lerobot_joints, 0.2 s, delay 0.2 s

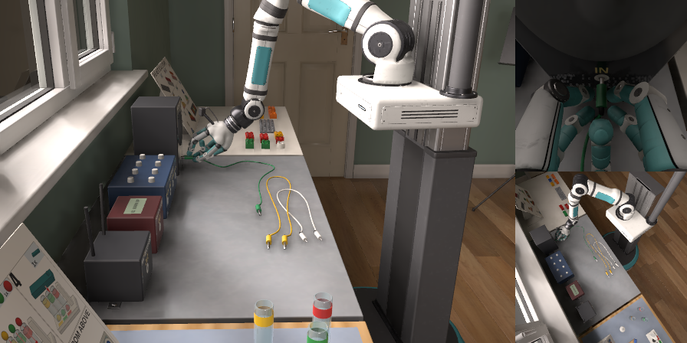R joints 41 58 112 -41 -41 153, 576 -302 786, 75 -8 -66, -59 -53 -61, 26, tips 0 -26 147, 23 -8 147, 10 13 146, 12 -17 93, -16 -5 147. Torso joints 721. Base. Camera 625 1409 1357, -14 -93 -35, -99 14 1
{"j1.pos": 40.7, "j2.pos": 58.0, "j3.pos": 111.6, "j4.pos": -41.2, "j5.pos": -40.7, "j6.pos": 153.0, "grip.pos": 17, "thumb_x.pos": 0.0, "thumb_y.pos": -26.4, "thumb_z.pos": 146.7, "index_x.pos": 23.0, "index_y.pos": -7.5, "index_z.pos": 146.7, "middle_x.pos": 10.0, "middle_y.pos": 13.0, "middle_z.pos": 146.3, "ring_x.pos": 12.2, "ring_y.pos": -16.8, "ring_z.pos": 93.0, "little_x.pos": -15.7, "little_y.pos": -4.5, "little_z.pos": 146.5, "t1.pos": 721.2, "forward.pos": 0.0, "left.pos": 0.0, "turn_left.pos": 0.0}

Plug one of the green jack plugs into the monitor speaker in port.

{"j1.pos": 40.8, "j2.pos": 58.0, "j3.pos": 111.5, "j4.pos": -41.3, "j5.pos": -40.7, "j6.pos": 153.0, "grip.pos": 13, "thumb_x.pos": 0.0, "thumb_y.pos": -26.4, "thumb_z.pos": 146.7, "index_x.pos": 22.9, "index_y.pos": -7.5, "index_z.pos": 146.8, "middle_x.pos": 5.0, "middle_y.pos": 7.0, "middle_z.pos": 145.3, "ring_x.pos": 12.1, "ring_y.pos": -16.8, "ring_z.pos": 93.0, "little_x.pos": -7.7, "little_y.pos": -2.5, "little_z.pos": 145.5, "t1.pos": 721.2, "forward.pos": -0.1, "left.pos": 0.1, "turn_left.pos": 0.0}
